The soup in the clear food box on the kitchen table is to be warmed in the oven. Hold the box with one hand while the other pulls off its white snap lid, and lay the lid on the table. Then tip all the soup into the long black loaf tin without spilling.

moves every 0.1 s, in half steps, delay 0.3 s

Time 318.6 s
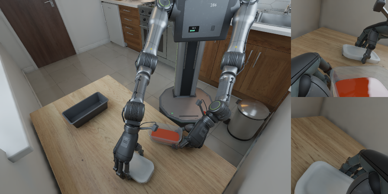C543 R477666320512599492448500415092t518501648i525611650m505611649r485611645l467610629e494604432 L526666350430568522530500595048t518491648i517404649m508446574r488449567l474450561e612612436

Rt500504500i500498500m500499500r500499500 Lt500496500i500503500
Rt500499500i500501500m500501500r500501500l500501500 Lt500501500i500499500
Rl500499500
R504494506t499500500i500501500m500501500r500502500l501500500 L508494506i500499500
R504486506t500500501i500501500m500501500l500502500 L512492506t499500500i500499500
R504468506t500497500i500503500m500504500r500504500l500505499 L518488503t499503500i500497500
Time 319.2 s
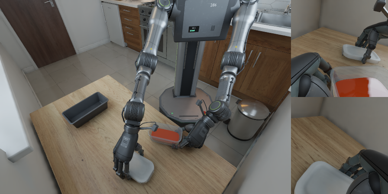C543 R476666320512599492448500415095t518499648i525612650m505612649r485612645l467610628e494604432 L526667350430568522530500595051t518493648i517403649m508446574r488449567l474450561e612612436

R504448508t500493500i500506500m500507500r500507500l500507497 L522482503t500507500i500491500m500501505r500501502l500501502
R508430514500498498500t500490499i500509499m500509500r500509500l500510495 L524470501t500509500i500488500m500501507r500500505l501502506
R513422524498496494500t500491499i500507499m500508500r500508500l500510495 L526456501t500510500i500487500m500501507r500502504l500502504
R523428541496492486500i500504499r500505500 L526444499t500510500i500489500m500500507r500502507l501502506
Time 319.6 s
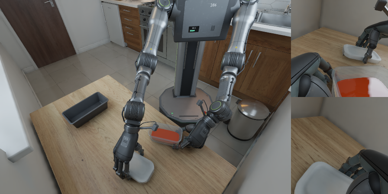C543 R477663320512599492448500415100t518497648i525615650m505615649r485615645l467613628e494605433 L527666349430568522530500595053t517494648i517401649m508446574r488449567l474450561e613614437

R532440555491488480500i500502500 L524434499t501510499i501491500m500500506r500502506l501501505
R542450571489484474500l500501500 L528428497t501507499i501491499m500501506r500501506
R551458583487480468500 L538424495i500493499r500500502
R559462594487478464500 L546422491i500496499r500500502l500500501
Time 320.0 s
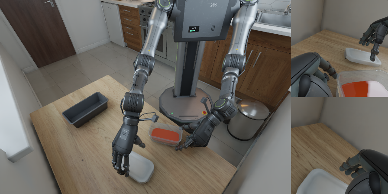C543 R479652323516598491450500413114t518487647i525623648m505624649r485625645l467623622e488612438 L531660348430568522530500595074t517508648i517384649m508447584r488451574l474453567e616618438

R561464602487476460500 L552426488
R565468602487476462500 L548438491
R563478600489480466500 L540452493
R559490590491484474500 L528468495
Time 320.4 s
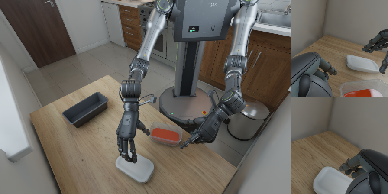C543 R487645335532594485459500409114t518487647i525622649m505624649r485625645l467623622e478624451 L537648347430569521530500596082t518513647i518377648m508448588r488452578l475453570e620619437

R552502578495490482500
R542508563
R531510545500496494500
R521508529
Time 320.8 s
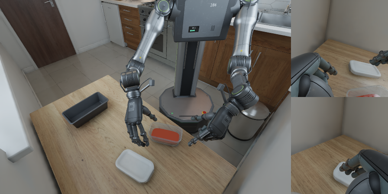C543 R497642350548586483468500405114t518487647i525622649m505624649r485625645l467623622e472633464 L542641345430568522530500595083t518513647i518376648m508448588r488452579l475453571e623619435

hold
hold
hold
L502496504
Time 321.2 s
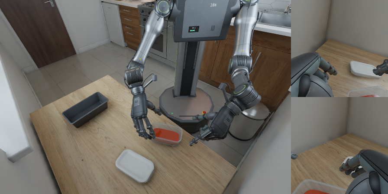C543 R502644357551584484470500405114t518487647i525622649m505624649r485625645l467623622e472637468 L543641345430568522530500595083t518513647i518376648m508448588r488452579l475453571e624619435

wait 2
R504504502
R506514500
R510530500
R514544498498500498500
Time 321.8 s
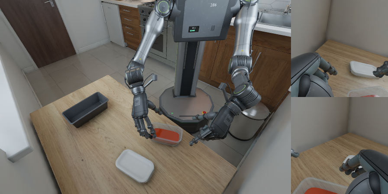C543 R503644358552584484470501405114t518487647i525622649m505624649r485625645l467623622e472637468 L543641345430568522530500595083t518513647i518376648m508448588r488452579l475453571e624619435

R518554497
R518560495
R518554495
R516546498
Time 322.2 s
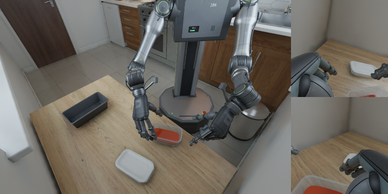C543 R504649357552584484470500405114t518487647i525622649m505624649r485625645l467623622e475640469 L543641345430568522530500595083t518513647i518376648m508448588r488452579l475453571e624619435

R512532500
R510520500
R506510500
hold
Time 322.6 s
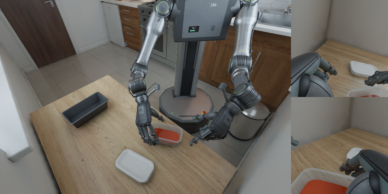C543 R506658356553584484470500404114t518487647i525622649m505624649r485625645l467623622e479643471 L543641345430568522530500595083t518513647i518376648m508448588r488452579l475453571e624619435

hold
hold
R502498504t500506501i500499500m500499500r500499500l500499501
R502500502t500510501i500495500m500495500r500495500l500496502
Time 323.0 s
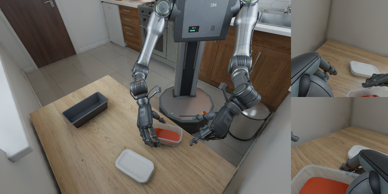C543 R507660356552584484470500405114t518487647i525622649m505624649r485625645l467623622e480644471 L543641345430568522530500595083t518513647i518376648m508448588r488452579l475453571e624619435

Ri500496500
Rt500506500i500504499m500495500r500496500
Rt500506500m500495500r500496500
Rt500506500r500496500
Rt500501500m500495500r500496500l500499501
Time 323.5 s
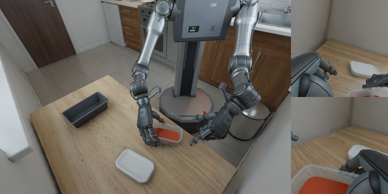C543 R507660356552584484470500405103t518496648i525614651m505620649r485620645l467619624e480644471 L543641345430568522530500595083t518513647i518376648m508448588r488452579l475453571e624619435

Rm500495500r500496500l500496502
Rt500498500m500495500r500496500l499500500
Rm500495500r500496500l500499500
Rm500495500r500496500l500501500
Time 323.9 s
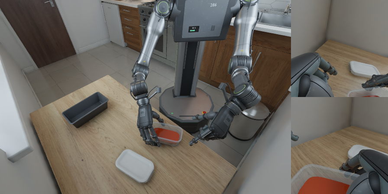C543 R507660356552584484470500405100t518500648i525622649m505614649r485616645l467619624e480644471 L543641345430568522530500595083t518513647i518376648m508448588r488452579l475453571e624619435

Rm500495500r500496500l500497502
Rm500495500r500496500
Rm500495500r500495500l500499500
Rm500495500r500495500l500499501
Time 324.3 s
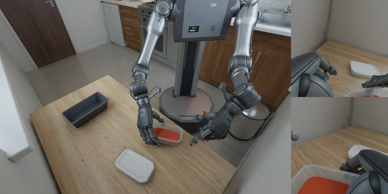C543 R507660356552584484470500405099t518499648i525622649m505608649r485611645l467618625e480644471 L543641345430568522530500595083t518513647i518376648m508448588r488452579l475453571e624619435

Rm500495500r500495500l500497501
Rm500495500r500495500l500495502
Rm500495500r500495500l500499501
Rm500495500r500495500l500498501
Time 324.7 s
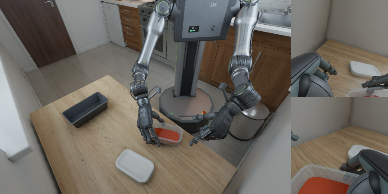C543 R507660356552584484470500405095t518498648i525622649m505602649r485605645l467614627e480644471 L543641345430568522530500595083t518513647i518376648m508448588r488452579l475453571e624619435

Rt500508501i500498501m500499500r500505500l500497501
Rt500520501i500492502m500496499
Rt501531499i500486503m500493498
Rt501529499i500487503m500490498
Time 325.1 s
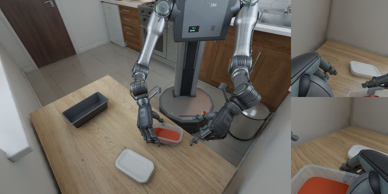C543 R507660356552584484470500405094t518498648i525622649m505598649r485599645l467610628e480644471 L543641345430568522530500595083t518513647i518376648m508448588r488452579l475453571e624619435

Rt501524498i500487501m500482497r500499500l500499501
Rt501523498i500486501m500480497r500496500l500496501
hold
Rt500524498i500492500m500481496
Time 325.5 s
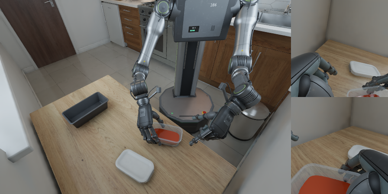C543 R507660356552584484470500405080t519511648i525615651m505601649r485606645l467608629e480644471 L543641345430568522530500595083t518513647i518376648m508448588r488452579l475453571e624619435

hold
Ri500495500
hold
hold
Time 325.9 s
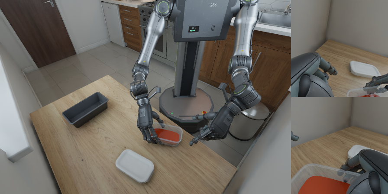C543 R507660356552584483470500405076t519511648i525608651m505600650r485602645l468600632e480644471 L543641345430568522530500595083t518513647i518376648m508448588r488452579l475453571e624619435

R500494502
R500488502
R502478502t500524498m501480496
R502466502
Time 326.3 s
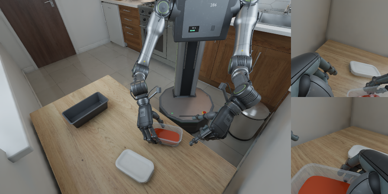C543 R507660356552584484470500405075t519511648i525608651m505601650r485602645l468600632e480644471 L543641345430568522530500595083t518513647i518376648m508448588r488452579l475453571e624619435

R502452502
R502442502
R498432504
R492426506
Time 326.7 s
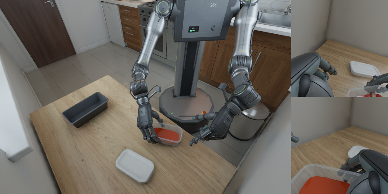C543 R507658356552584484470500405075t518511648i525608651m505601650r485602645l468600632e479643470 L543641345430568522530500595083t518513647i518376648m508448588r488452579l475453571e624619435

R480426511
R466430515
R453440521500502500500
R435450528500504500500
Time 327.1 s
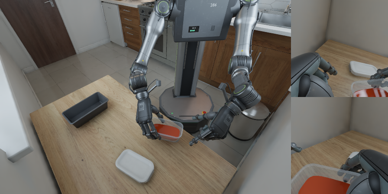C543 R506648357552584484470500405075t518511648i525608651m505601650r485602645l468600632e476639468 L543641345430568522530500595083t518513647i518376648m508448588r488452579l475453571e624619435

R419462536500504500500
R403472541500506500500
R391484545500506500500
R381492550500508500500
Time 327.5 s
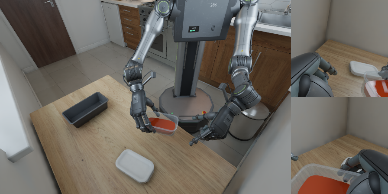C543 R498639360552584483469500405075t518511648i525608651m505601650r485602645l468600632e465634470 L543641345430568522530500595083t518513647i518376648m508448588r488452579l475453571e624619435

R376496552500508498500
R372496554500508498500
R372498554500508500500
R372496554500508500500
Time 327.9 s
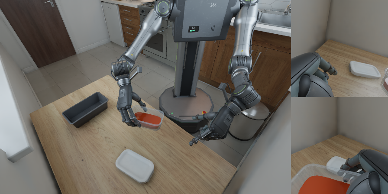C543 R480637367551584481465500406075t518511648i525608651m505601650r485602645l468600632e450628481 L543641345430568522530500595083t518513647i518376648m508448588r488452579l475453571e624619435

R374498554500508500500
R372498554500508500500
R372498554498508500500
R372496554498508500500
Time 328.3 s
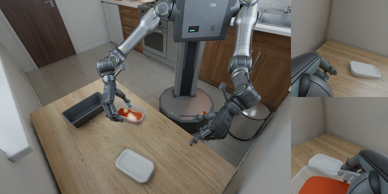C543 R459637375550584479461500408075t518511648i525608651m505601650r485602645l468600632e437619494 L543641345430568522530500595083t518513647i518376648m508448588r488452579l475453571e624619435

R374496554500508500500
R374496554500510500500
R374498554500510500500
R372498554500510500500
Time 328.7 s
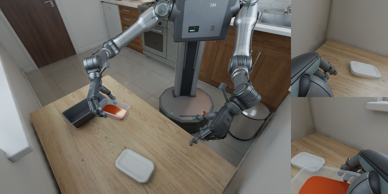C543 R439638383550584477458500409075t518511648i525608651m505601650r485602645l468600632e427609505 L543641345430568522530500595083t518513647i518376648m508448588r488452579l475453571e624619435

R372498554500508500500
R372496552500508502500
R372498554500508502500
R374496554498508502500
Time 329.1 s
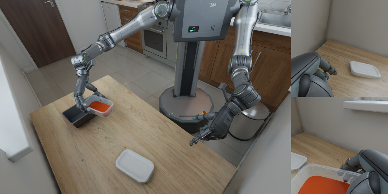C543 R418638391549583475453500412075t518511648i525608651m505601650r485602645l468600632e422600512 L543641345430568522530500595083t518513647i518376648m508448588r488452579l475453571e624619435

R378498552498508500500
R385496549500508500500
R397496543500508500500
R411496539
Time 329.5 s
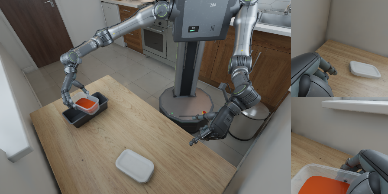C543 R397638399548584472450500413075t518511648i525608651m505601650r485602645l468600632e420595514 L543641345430568522530500595083t518513647i518376648m508448588r488452579l475453571e624619435

R429496532500506502500
R445496528
R461496521500504502500
R474494515
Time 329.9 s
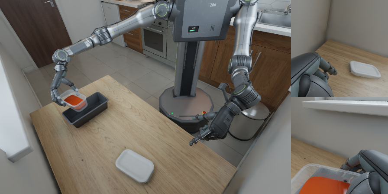C543 R380639405547583471447500415075t518511648i525608651m505601650r485602645l468600632e420592511 L543641345430568522530500595083t518513647i518376648m508448588r488452579l475453571e624619435

R486494508
hold
hold
hold
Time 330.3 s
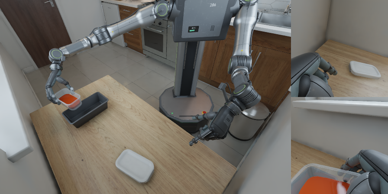C543 R373639408546584470445500416075t518511648i525608651m505601650r485602645l468600632e420591508 L543641345430568522530500595083t518513647i518376648m508448588r488452579l475453571e624619435

R504494504t499524498i499495501
hold
hold
R504490504500500504500
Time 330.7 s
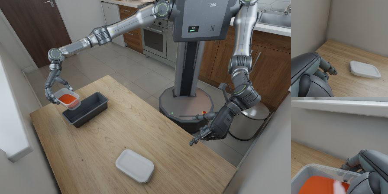C543 R372639408546584470445500417075t518511648i525608651m505601650r485602645l468600632e420591508 L543641345430568522530500595083t518513647i518376648m508448588r488452579l475453571e624619435

R504486504500500508500
R504478506502500516500
R506470508503500524500
R508462508505500532500
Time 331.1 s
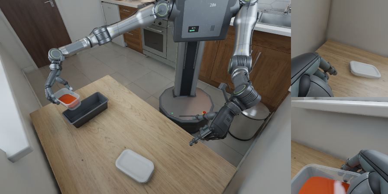C543 R372639408545584470445499416076t518511648i524609651m505601650r485602645l468600632e420591509 L543641345430568522530500595083t518513647i518376648m508448588r488452579l475453571e624619435

R510460506505500538500
R512460504503500538500
R514462502503500536500
R516466502503500534500i500493501r500496500
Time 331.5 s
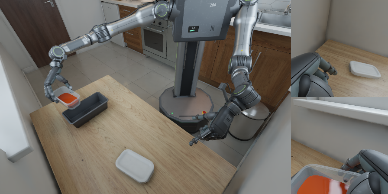C543 R372635409533590472445494416076t518511648i524609651m505601650r485602645l468600632e418587517 L543641345430568522530500595083t518513647i518376648m508448588r488452579l475453571e624619435

R516468502503498532500
R516470502503498532500
R516472502503498532500
R518474499505500532500
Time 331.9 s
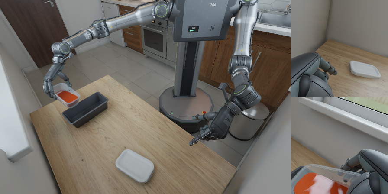C543 R373630409513596474447485416076t518511648i524609651m505601650r485601645l468600632e416582523 L543641345430568522530500595083t518513647i518376648m508448588r488452579l475453571e624619435

R520476499505500532500
R520476499505500530500
R520478501505500530500
R522480501503500530500
